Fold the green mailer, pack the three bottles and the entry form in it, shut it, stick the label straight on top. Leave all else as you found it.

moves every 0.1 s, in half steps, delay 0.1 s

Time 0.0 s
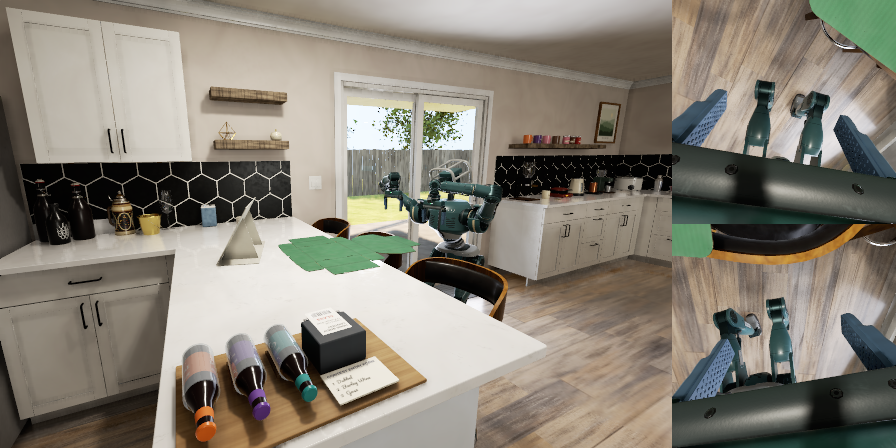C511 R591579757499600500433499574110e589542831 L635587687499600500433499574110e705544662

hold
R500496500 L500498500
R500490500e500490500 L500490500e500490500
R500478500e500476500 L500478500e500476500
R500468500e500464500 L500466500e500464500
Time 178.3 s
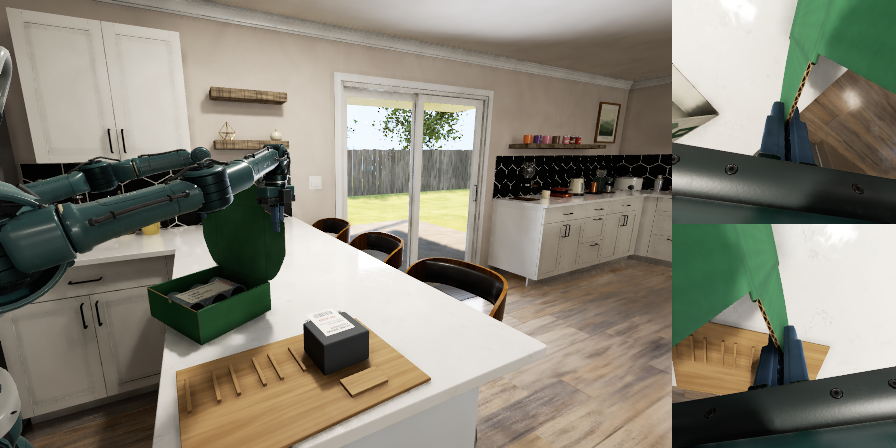C511 R452548476500600500557500582002e433511405 L377547529499600500443500418003e317508488

hold
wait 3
R493500494500520500500 L496500493500484500500
R487500486501538498500e521494475 L490500483500464500500e470490510
R480500482501546498500 L488502476501456498500e459488514
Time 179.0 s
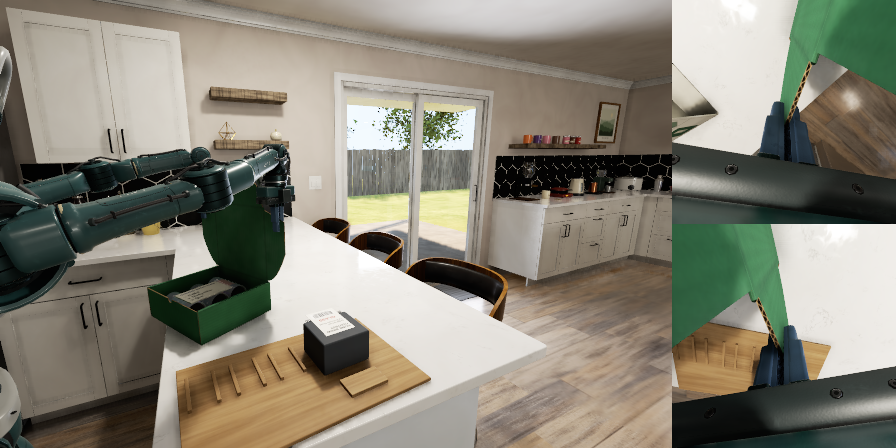C511 R452548475500600500562500579002e433511404 L377547529499600500446499416003e316508488

R478502482502546499500 L489502474501456496500
R476502483502548499500 L489502472503454497500
R474502482505548497500 L492502471503454497500
R469504483507546498500 L493504467504454495500
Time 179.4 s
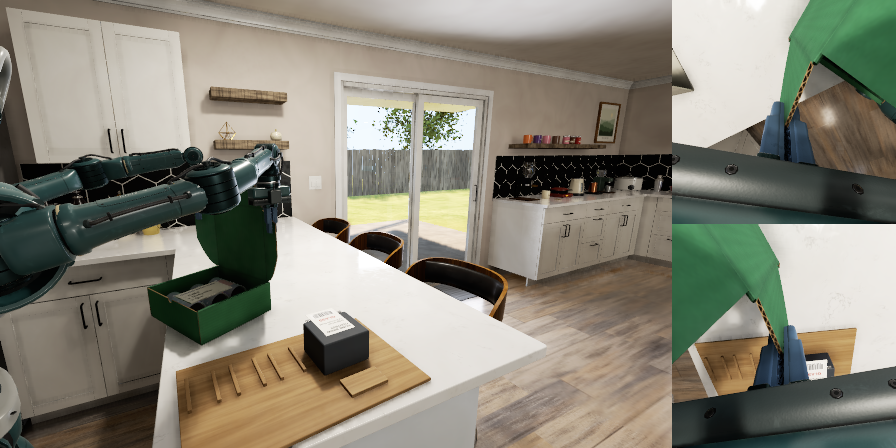C511 R448548471501600502584498555002e439510397 L374547524501600502475502403003e307506491

R467506483507546498500 L493506465504454493500
R467508485509546498500e517494467 L495506465504454493500
R466508487509546498500e514494473 L497506466504454493500e470488502
R466508488509544498500 L499508466503456490500
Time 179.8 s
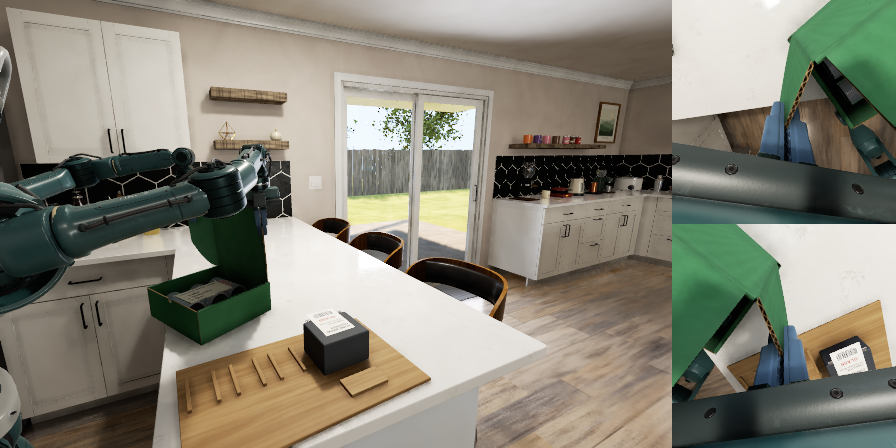C511 R442548467504600507597494524002e444510390 L372548517504600506508506401003e299505493

R467510491509544498500 L501508467503456490500
R465512492511544499500 L503510468503456488500
R465514492513542497500 L503512468503456488500
R465514492515542498500 L503512466504456487500
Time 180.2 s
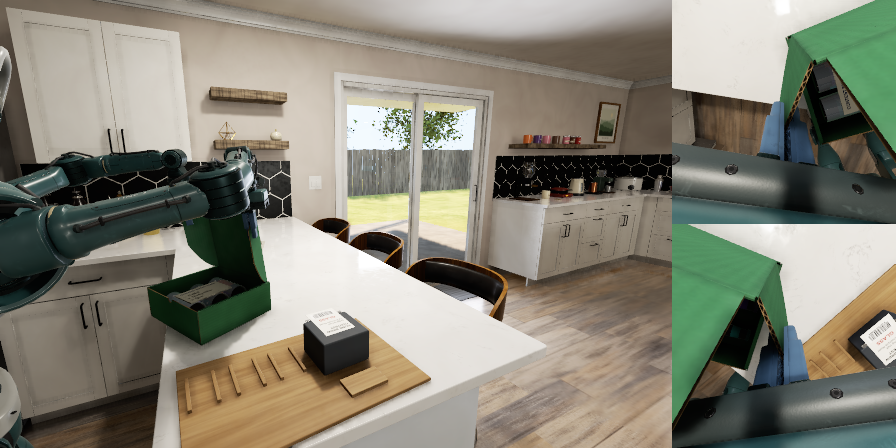C511 R435550465508599512599493491002e446511385 L372549509509599512540507408003e293503493

R462516494515540498500 L503514468504456485500
R462518494517540498500 L505516468507458483500e486492498
R462522494519540497500 L505518468507460483500e488492499
R462524494521538498500 L505520468505462481500e488496499
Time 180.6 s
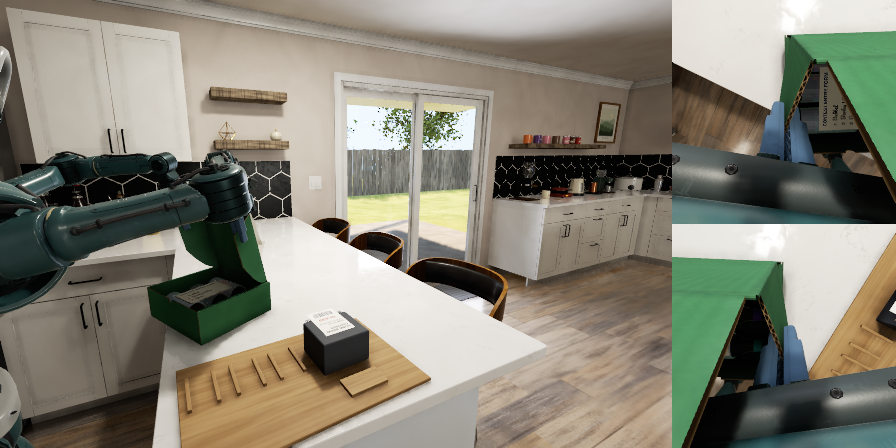C511 R429552462514597521592495460003e448512382 L372552502515597520567505426003e289502493

R462526494521536498500e505504491 L503524468508462477500
R461534489526532495500e505506489 L499530466511466474500
R463540485529526492500 L494536467516472473500
R467550478530512483500 L486546469524486473500
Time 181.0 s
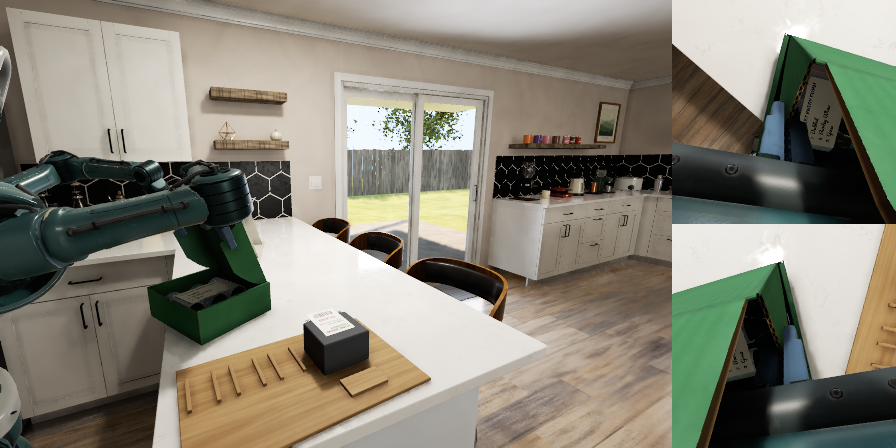C511 R422556460523591533577504436003e450512378 L372556494523592532584497446003e286502493

R473558472527496476500 L478554473531500477500
R478564467524486471500 L473558478536510483500
R485558471519482470500 L475554485534514489500
R490540485508488479500 L485532494522510494500
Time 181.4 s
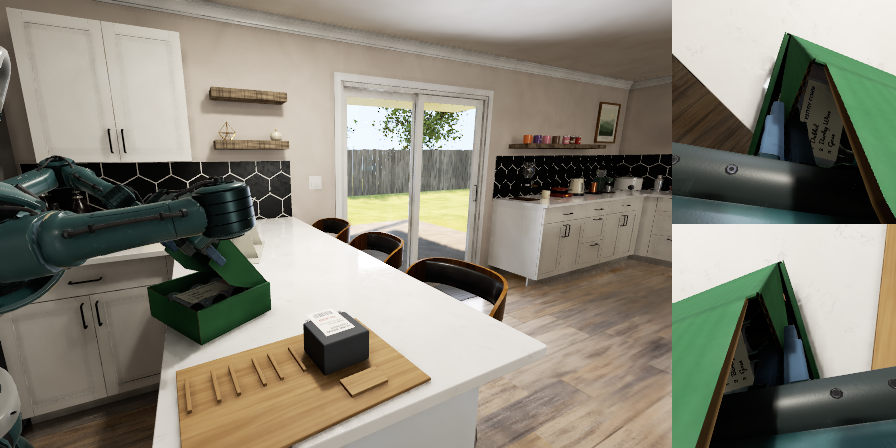C511 R417566454537576553576507436003e452518374 L368567488537577552585494448003e284506494

R493518496500494492500 L496512501
R495508503 L501500504500502500500
hold
hold
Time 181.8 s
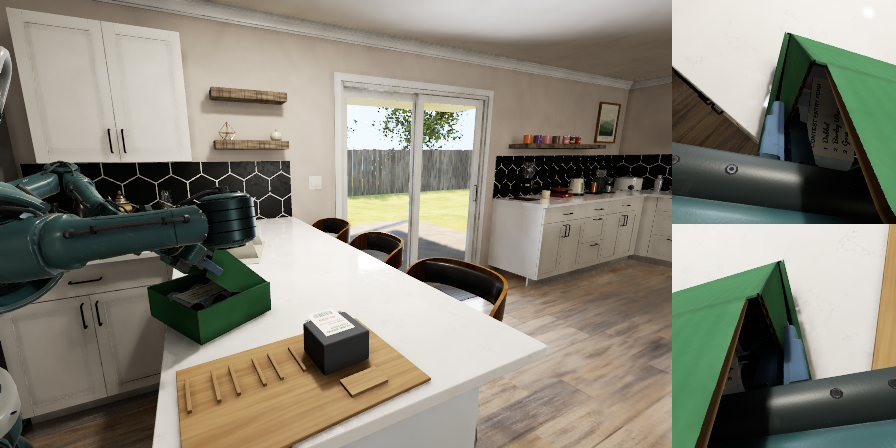C511 R416570451541570559580503440003e453521374 L366571486542570558582498443003e284509495

L503500505498500499521
hold
L501500502
hold
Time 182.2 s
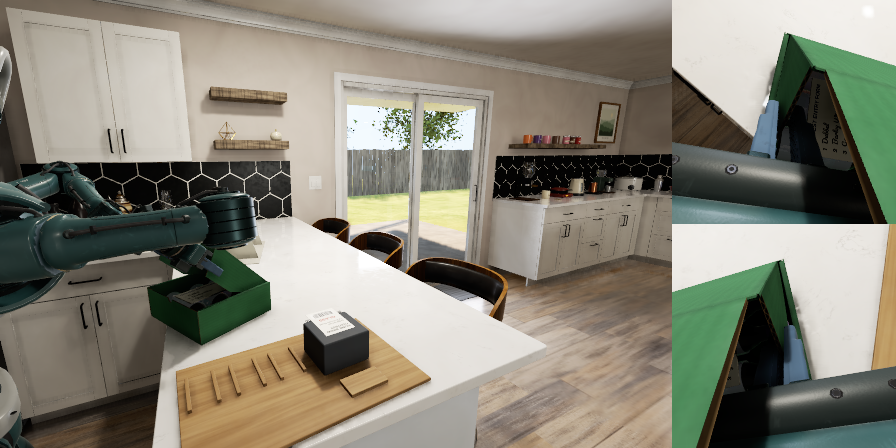C511 R416571451541570558580504440003e453521374 L366571487542571557582497443018e284509495

hold
hold
L496506499
L486530484498502499500
L474554472495508495500e488526505
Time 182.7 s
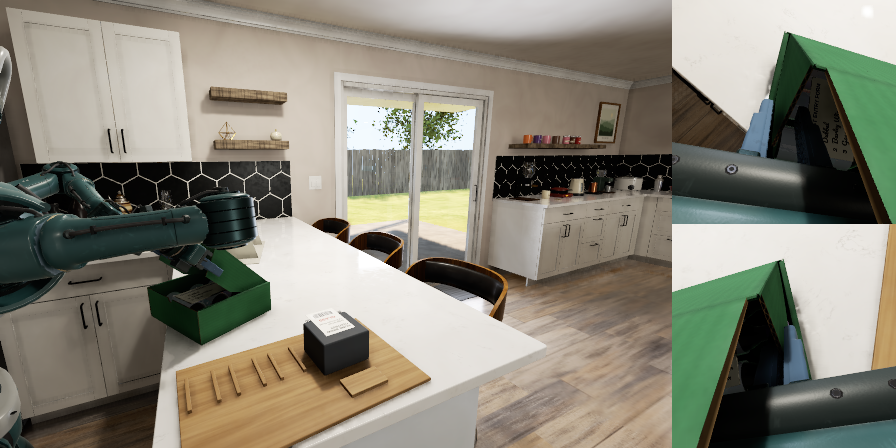C511 R416571451541570558580503440003e453521374 L366572486542571557582497443024e283509495

L471546486486522482500e419526499
L471520507475538470500e336534479
L470502519471546463500e301546453
L471498521471548463500e321552436
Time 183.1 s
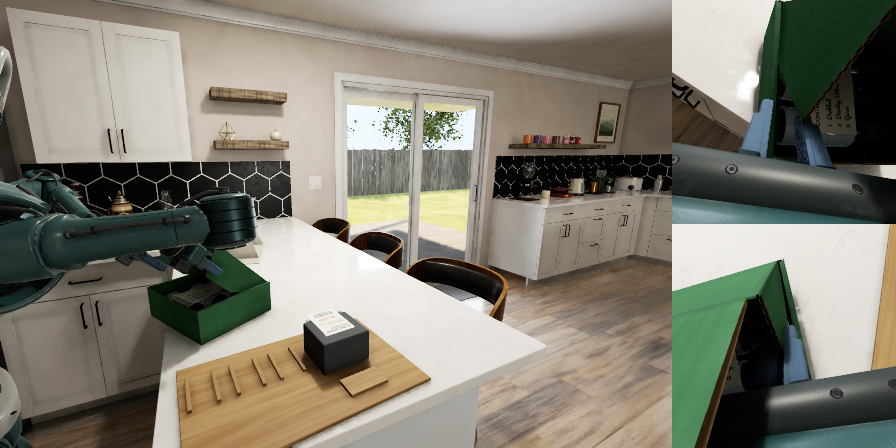C511 R416571451541570559580504440003e453521374 L360579484561569539568478430024e267515494

L478494521476542466504e378540439
L487490517484526475500
L493492511492512485500
L494498507494508492500
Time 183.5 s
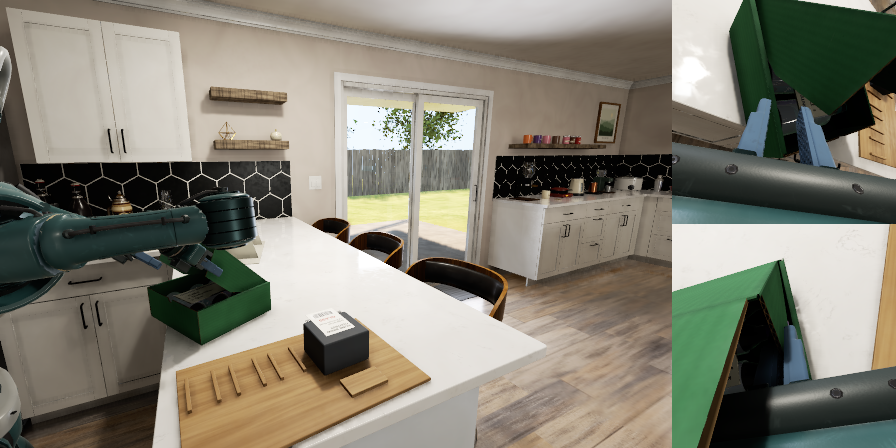C511 R416571451541570558580504440003e453521374 L356578487581557512543456421028e241522483

L494498507493508494500
L494498507493510494500
L495500505493512494500e501482498
L495498509496508493500e497488497
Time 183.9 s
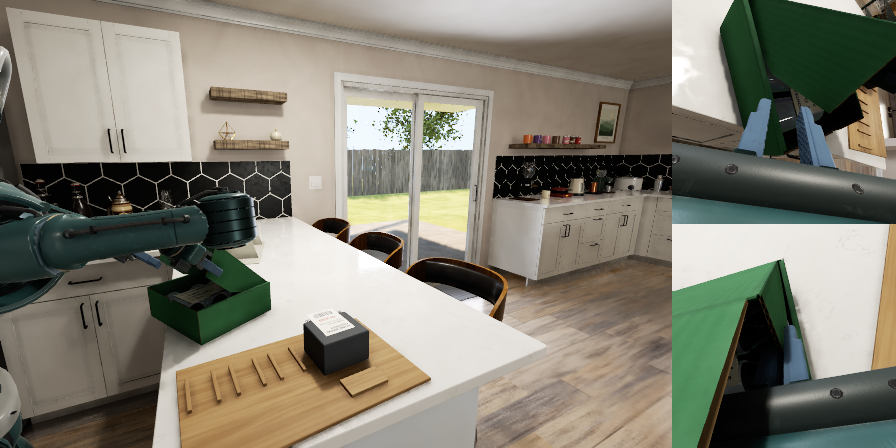C511 R416571451541570558580503440003e453521374 L354578488584554504535451420028e239520481

L495500511498506493500e491506495
L495498511496506493500e484524491
L494500507494508492500e480536490
L494498507494510492500
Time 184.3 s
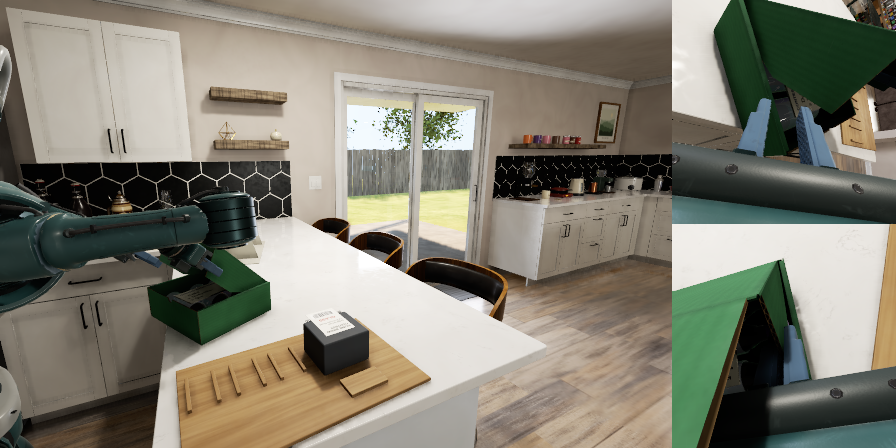C511 R416571451541570558580503440003e453521374 L353577490587549498528447420028e237521480

L492496506494512492500
L489492509487516488500
L487486511480520484500
L486482513474524482504e504524501
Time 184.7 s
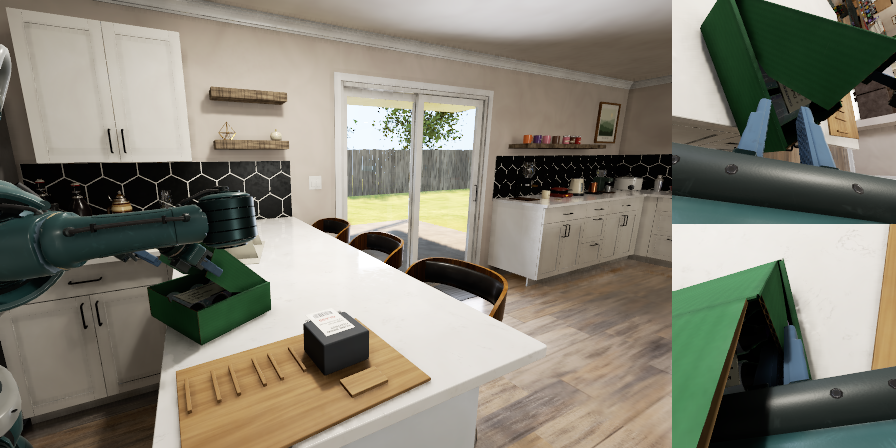C511 R416571451541570558580503440003e453521374 L351576491589543486517439423028e235527478

L493466504459518491500e509522505
L501450490441510504500
L505440481429504516500
L506438479426504521504
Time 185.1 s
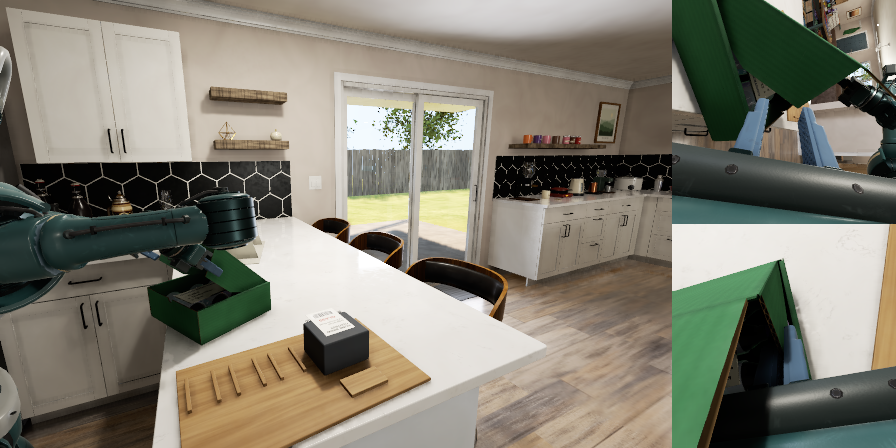C511 R416571451541570558580503440003e453521374 L350568490588530464507416446032e236531479

L506438479426504521500
L505438481426504519500
L505438481426504519500
L507436483426502521500
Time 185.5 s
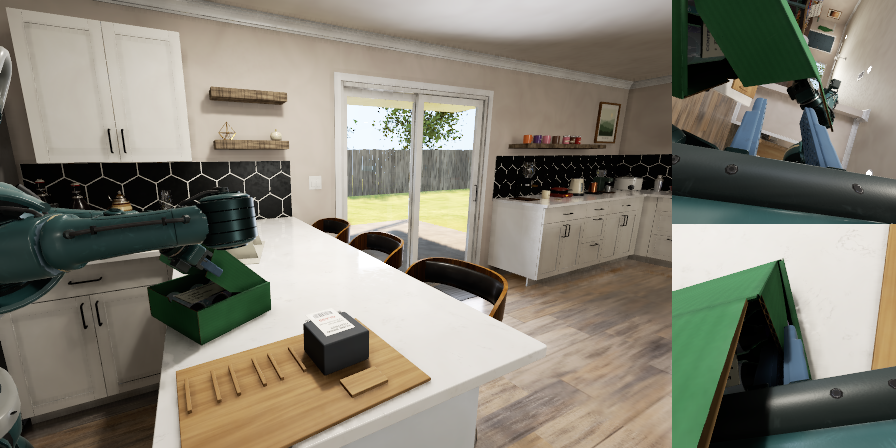C511 R416571451541570558580503440003e453521374 L352554486583518448519402497036e239534481

L514438481431502518500
L521444477438502516500e519558499
L541464464458502509500e532560505
L563484451481502503494e547564509
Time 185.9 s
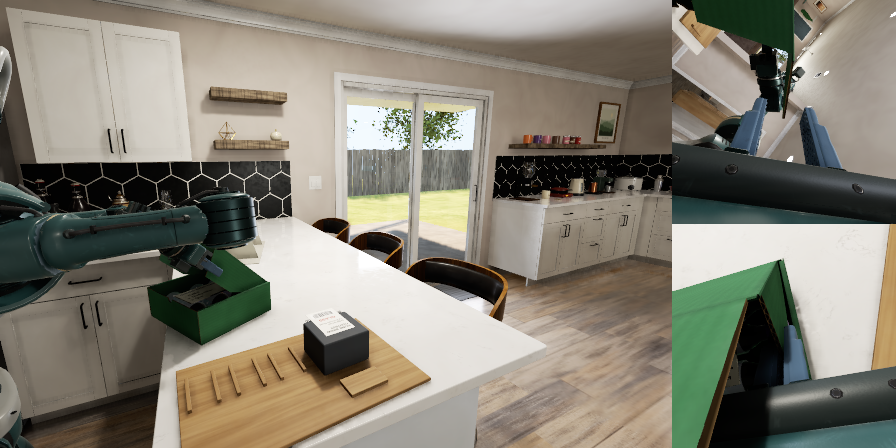C511 R416571451541570558580503440003e453521374 L355543481581502442531414541036e242544482

L555496457e543550508
L526498482500498500494e522526502
L504500499502498501494e504510499
L499502504500500500494
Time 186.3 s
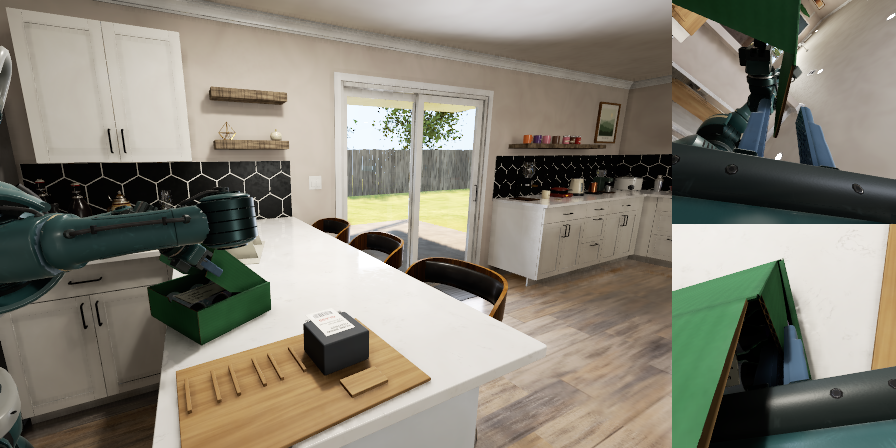C511 R416571451541570558580503440003e453521374 L364541474581500441532416544024e249554483

L499500504500500500494
L499500502500500500494
L499500502501500498494
L499502502501500498495
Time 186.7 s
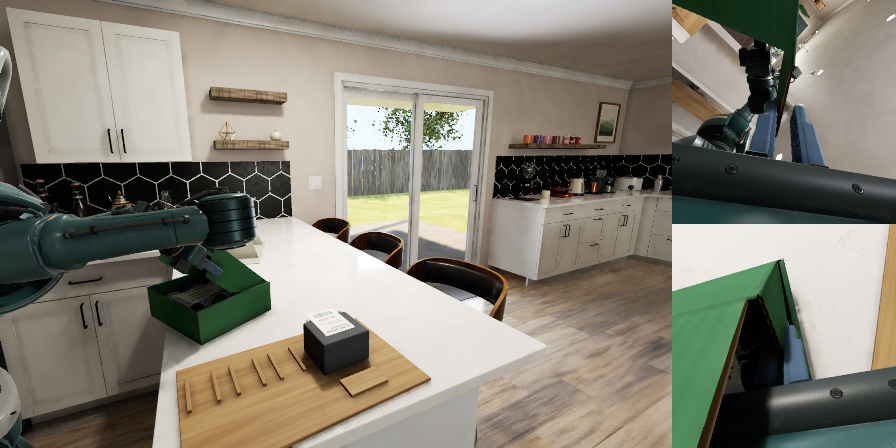C511 R416571451541570558580503440003e453521374 L364541474581500441532416544012e250555483

L499500502500500500497
L499500502500500500497
L499500502500500500497
hold
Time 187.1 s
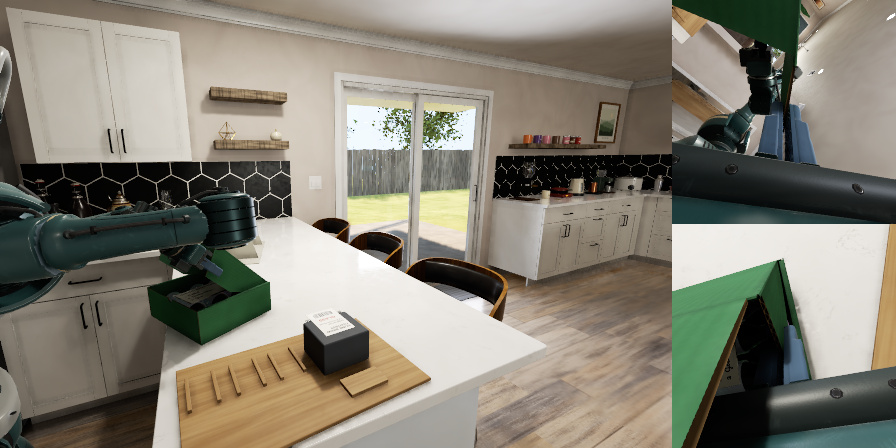C511 R416571451541570558580503440003e453521374 L364542474581500441532416544004e250555483

hold
hold
L499498504501500498497
hold
Le503510497
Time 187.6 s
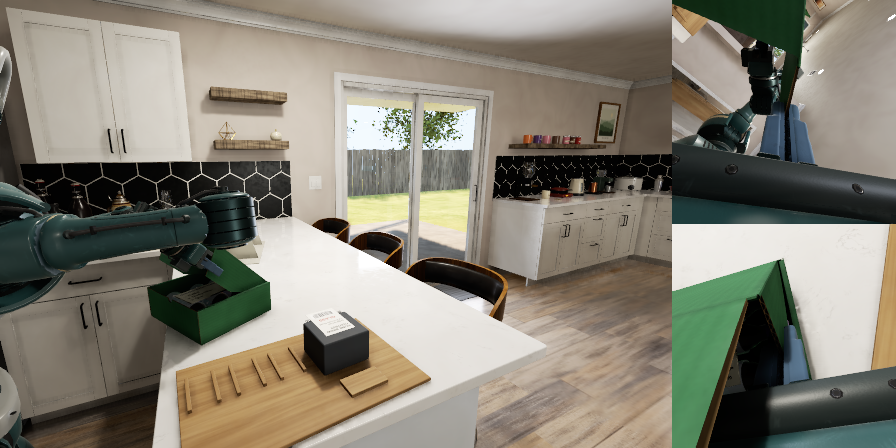C511 R416570451541570558580504440003e453521374 L364542474581500441533416544002e250555483

L501496502501498498504
Le503512497
hold
hold
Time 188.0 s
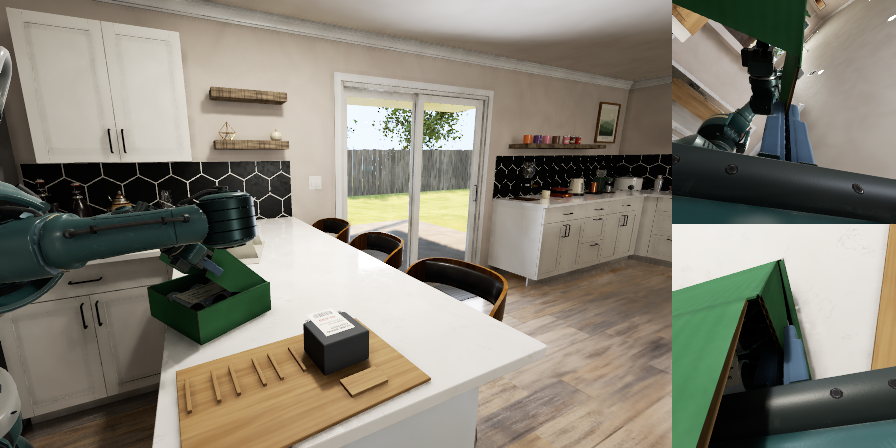C511 R416570451541571558580504440003e453521374 L364542474581500441533417545002e250556482

L499498502
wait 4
L499496504
hold
hold
R497508503499498498521
hold
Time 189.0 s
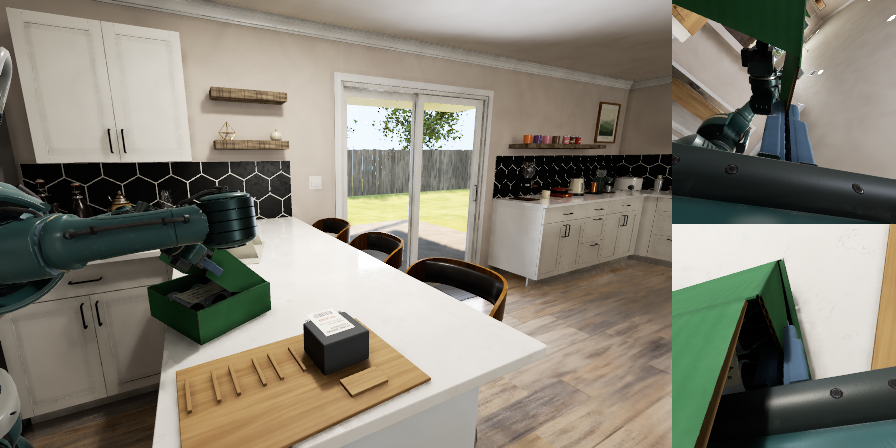C511 R416570451541571558580504440002e453521374 L364542474581500441533417544002e250557482

hold
hold
hold
L498502501500500500500
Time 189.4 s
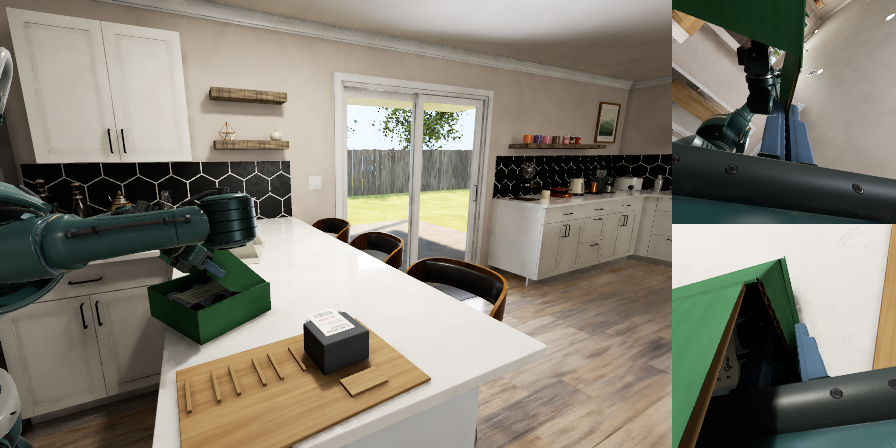C511 R415571452541571558580502440023e452521374 L364541474581500441532416544002e250557482

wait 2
R495508495e499498502
R483536479501498502500e500512500
R478554467504492507500
R494542469513476520500
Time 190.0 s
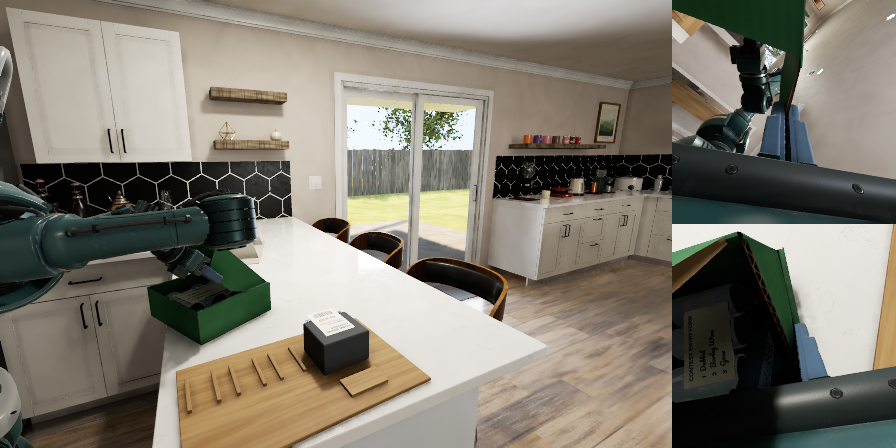C511 R413576449539571559581504441023e452522374 L365541475581500441532416544002e250556482

R513516477522460533500
R523502477528452541500e499530292
R525496478528452541500e476530315
R521492485523464529500
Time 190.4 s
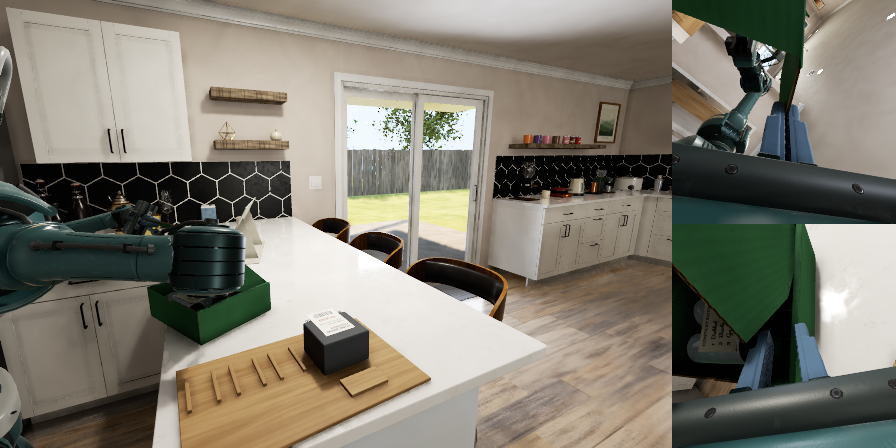C511 R416580444504566575589531468023e456528345 L364541475581500441532416544002e250556482

R516490494516478517500
R509496496509486511500
R509496496508488510500
R505498495508488510500
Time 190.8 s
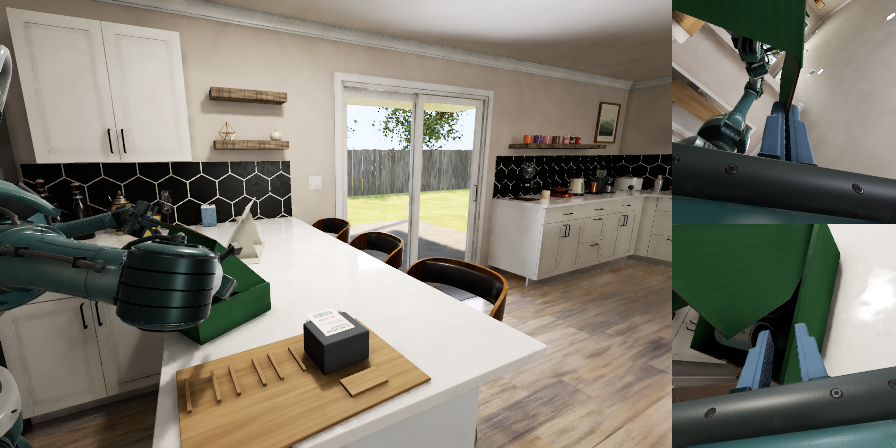C511 R420579442484557581588545486023e452530328 L364541474581500441532416544002e250556482

R507496496508488510500
R507496496506488510500
R507496496506486510500
R507498496508486510500
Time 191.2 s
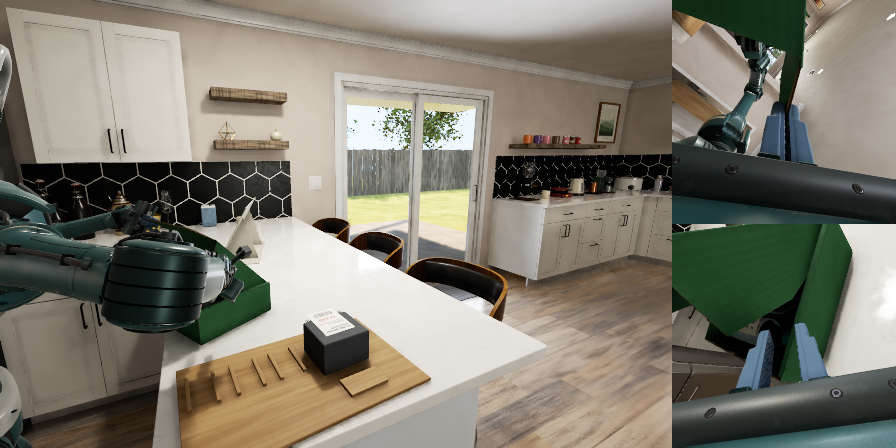C511 R422578441473551581586551496023e451528325 L364541474581500441532416544002e250556482

R510496494509486511500
R512494493509484513500
R510492492511482513500
R510492494511484513500
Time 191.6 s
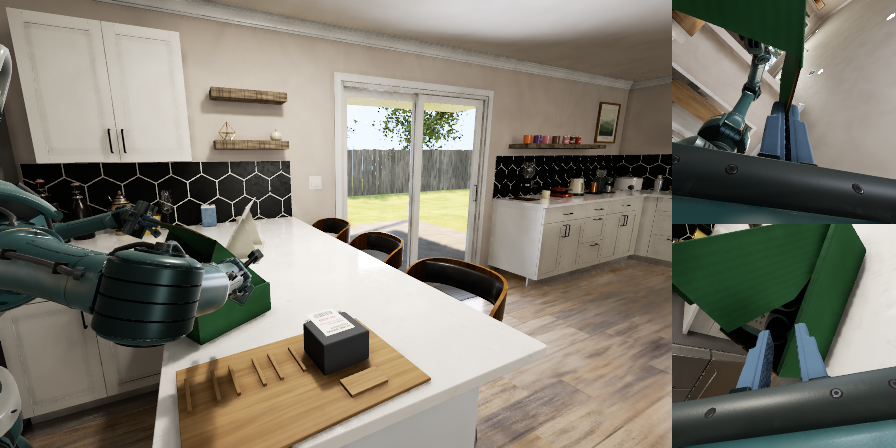C511 R424577440461544581581558508023e450530323 L364541474581500441532416544002e250556482

R510492494511484513500e498524501
R512490495511482511540 L498502501501500498500
R508484492504480495540 L497508497513500489500e501524490
R505474491492476475540 L493518494529500479500e500534484
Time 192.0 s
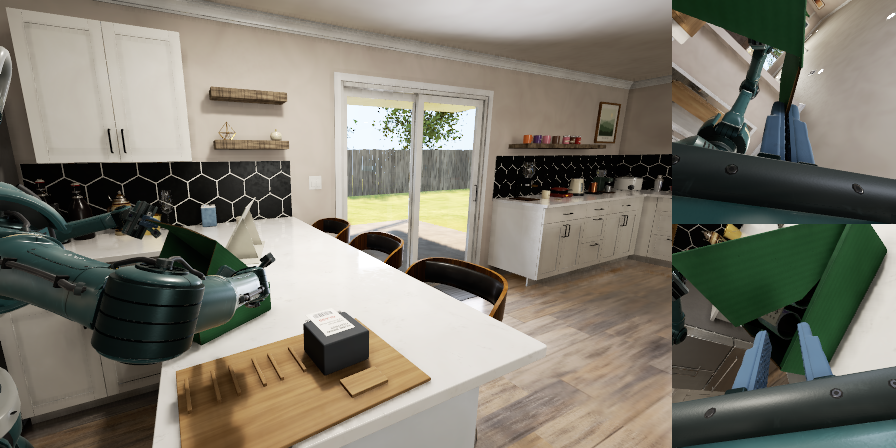C511 R427576438448535578574564522033e450534323 L364542474581500441531415543002e250557482

R501470490485476463540 L492524492537500471500
R503470488486476461540 L491526493540500469500
R507470489486476461540 L493528494540500469500
R507470489486476461535 L493530494540500469500
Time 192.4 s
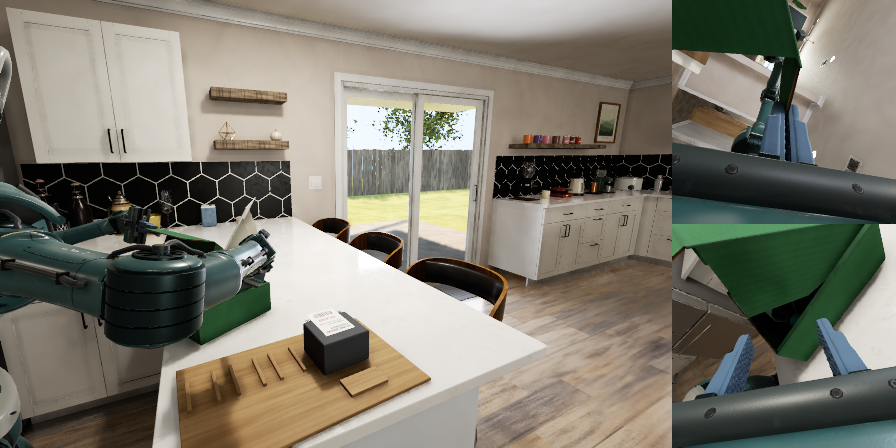C511 R427569436447554565584545531069e451531325 L363546472581500441514403518002e250563479

R507470491484476460500 L493532496540500469500
R505470491486474461500 L495534496540500468500
R504470495486474461500 L496536499540500468500
R499472498486476461500 L496536499540500469500
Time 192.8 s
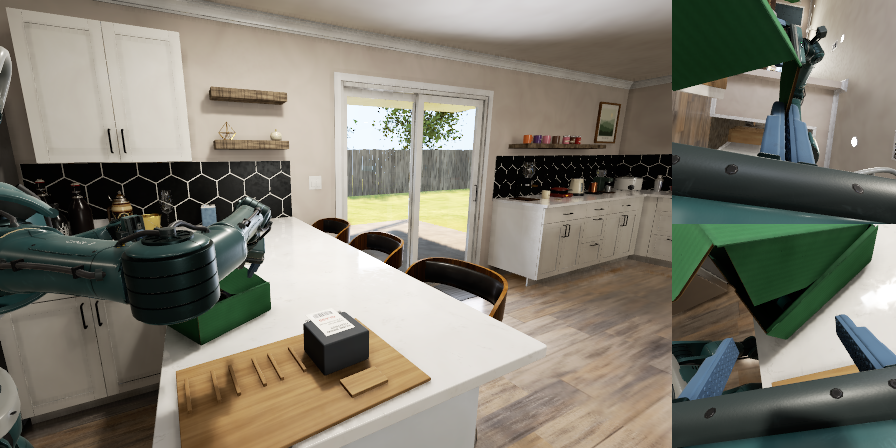C511 R429563433455574549587524543100e452528330 L361553470581500441492401490002e249569475

R491472504486476461500e511468551 L498536501540500469500e503524482
R483474510485476463500 L499534502540500469500
R466480524485476463500 L501534504541500470500
R451486536487476463500 L501534504541500470500
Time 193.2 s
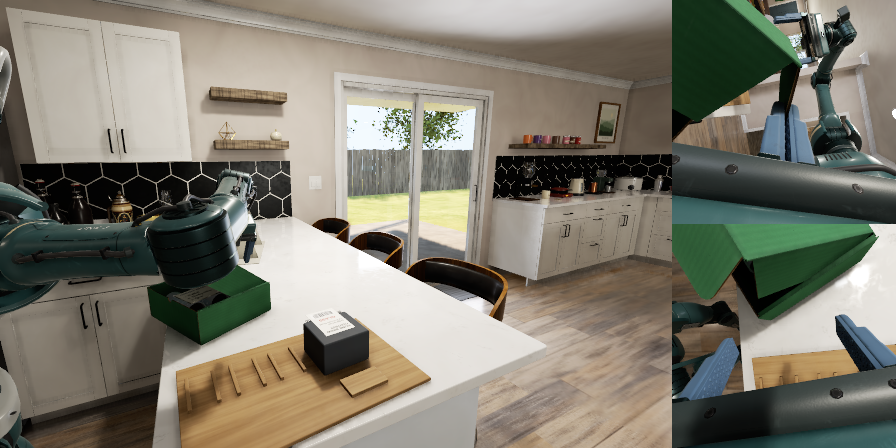C511 R426557434471589535582504556100e455522340 L361560470581500441473411463002e250574470

R442488544487478465500 L502532507540500469500
R438490545488478468500 L504532509540500469500
R437492547488480468500e477450612 L506530510540500469500
R437492547488480468500 L506528510537500471500
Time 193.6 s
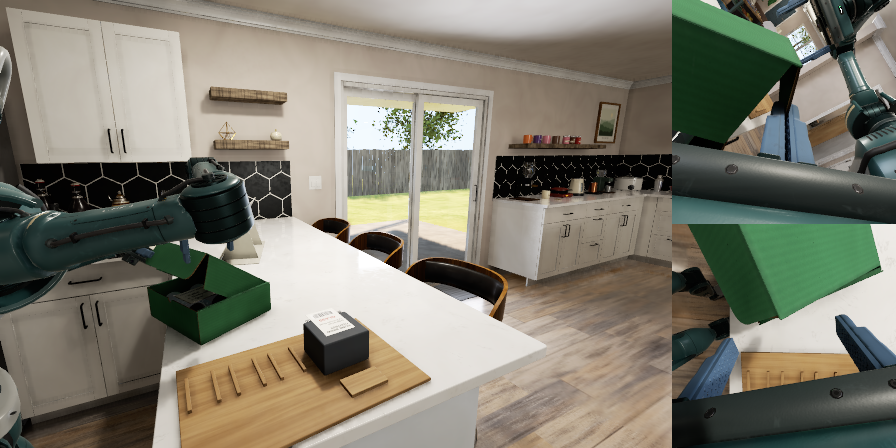C511 R413555443490597524571490569100e454514361 L362566471581500441456434440002e253580466

R439490548488480468500 L504520507524498482500
R440490546490480470500 L501510504510498492500
R460492531495486480500
R484496512498494491500
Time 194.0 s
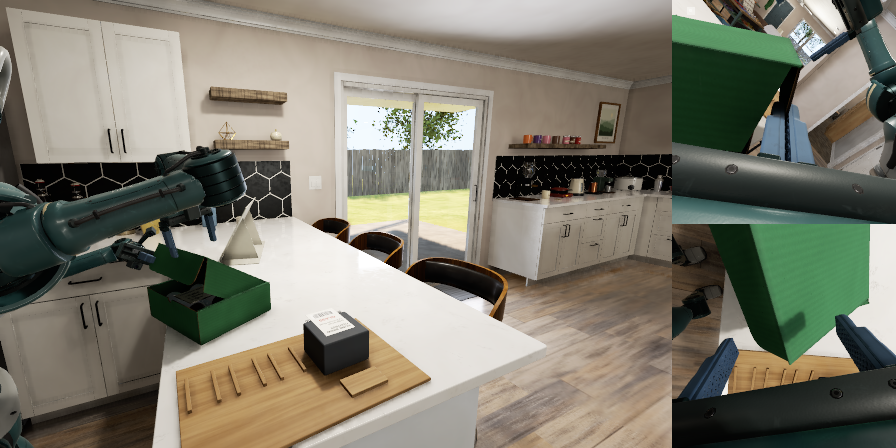C511 R400553452510598516558481580100e445505384 L362569471581500441450448431002e255584464

hold
hold
hold
hold
R489522511499502502496 L501500504500500500490
